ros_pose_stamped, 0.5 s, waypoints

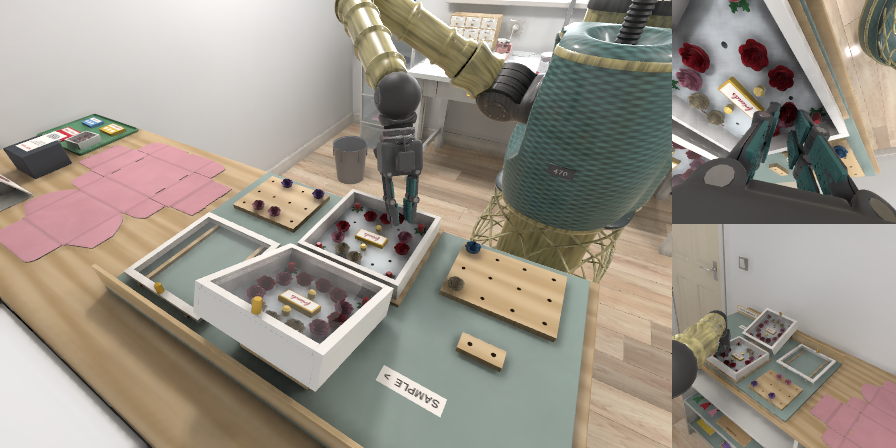R 628 -195 79, 27 31 -91, -76 65 -1, 22. Base. Camera 1130 95 528, -56 -53 -64, -67 74 -4
pose: {position: {x: 0.6276, y: -0.1949, z: 0.0789}, orientation: {x: -0.408, y: 0.888, z: 0.085, w: 0.193}}
gripper: {position: 0.0215}
base: {forward: 0.0000, left: 0.0000, turn_left: 0.000}

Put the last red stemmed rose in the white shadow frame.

pose: {position: {x: 0.6276, y: -0.1938, z: 0.0717}, orientation: {x: -0.407, y: 0.888, z: 0.089, w: 0.195}}
gripper: {position: 0.0196}
